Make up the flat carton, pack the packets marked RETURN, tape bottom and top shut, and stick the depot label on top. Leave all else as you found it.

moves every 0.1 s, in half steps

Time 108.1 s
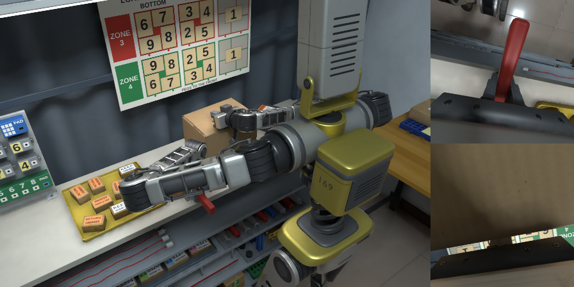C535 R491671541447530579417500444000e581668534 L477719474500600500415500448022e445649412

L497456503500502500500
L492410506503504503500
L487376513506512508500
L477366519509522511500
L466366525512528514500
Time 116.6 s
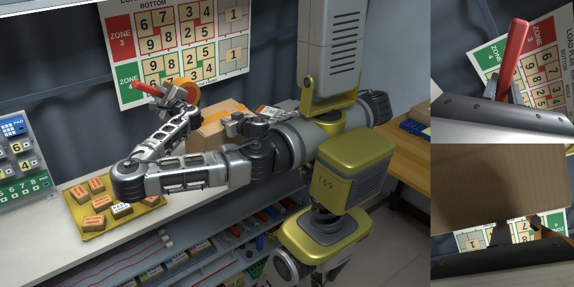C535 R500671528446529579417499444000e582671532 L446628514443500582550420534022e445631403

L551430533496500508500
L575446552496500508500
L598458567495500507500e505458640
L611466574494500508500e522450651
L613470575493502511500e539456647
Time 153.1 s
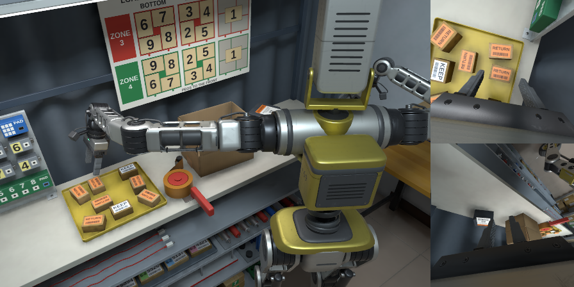C535 R611670544444581517486511402030e691646487 L382695493472594480444500583076e441632448

L503500503
hold
hold
hold
L500528500500500500504
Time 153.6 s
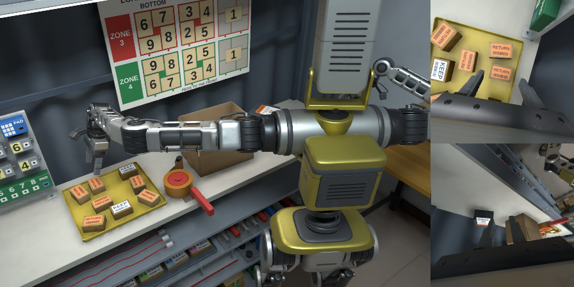C535 R611670544444581517486511402030e691646487 L382696493472594481444500583076e441632448

L500556503500500500506
L500564503
L498558501
L500554500
L500546500500500500497
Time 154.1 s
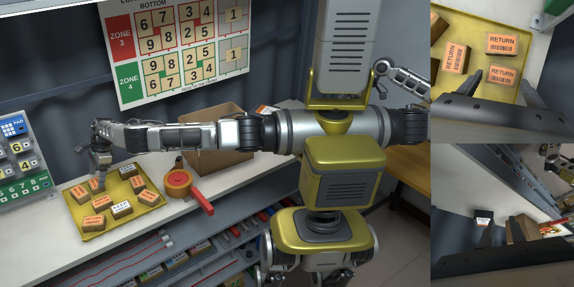C535 R611670544444581517486511402030e691646487 L382712494472594480444500583082e442636452

L500528500
L500508500501500502497
hold
L500500500500500500497
hold
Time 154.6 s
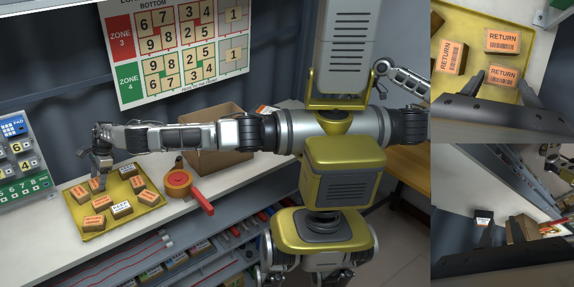C535 R611670544444581517486511402030e691646487 L382714494471594481444500583073e442637453

L500500500500500500497
hold
L500500500500500500497
L500500500
L500500500500500500497
hold
L500490500
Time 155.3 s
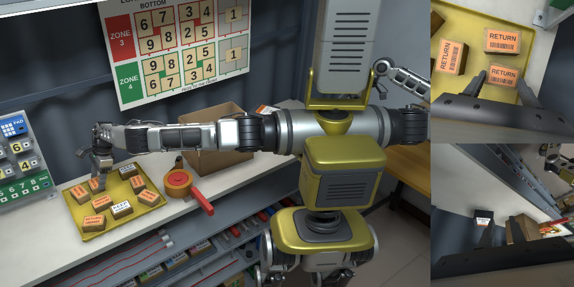C535 R611670544444581517486511402030e691646487 L382714494471594481444500583067e442637453

L501444502
L505394503500502500500
L526382507500518500500
L555400516500534500500
L586422528500552500500e504466439
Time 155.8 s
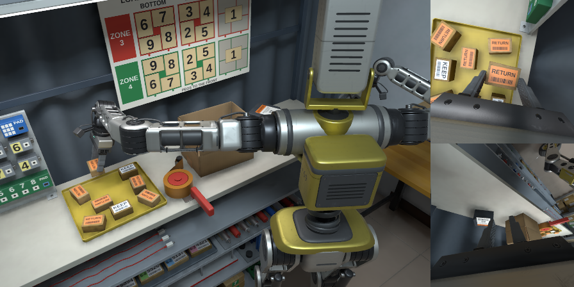C535 R611670544444581517486511402030e691646487 L388691496469594485455500589067e442628443

L608438535499566498500
L619446536499574498500
L623446538499574498500
L624446539500574497500
L624446539500574497500
